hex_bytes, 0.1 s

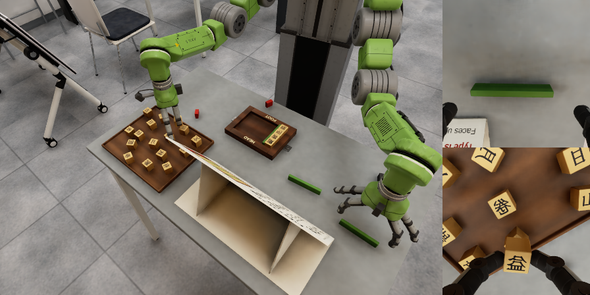R -212 698 707, -1 100 0, -28 0 96, 126, tips 18 -100 131, 18 104 128, -18 19 148, -18 -19 148. L 332 720 332, 0 100 0, 73 0 -68, 126, tips 18 99 131, 18 -103 128, -18 -67 146, -18 68 147. Base. Camera 782, -5 77 64, 100 6 0

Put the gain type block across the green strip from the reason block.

6AE7808037FE7F9726000800800800800800800800800800800800800805804800800800800000800800800800800800800800800800800800800800800
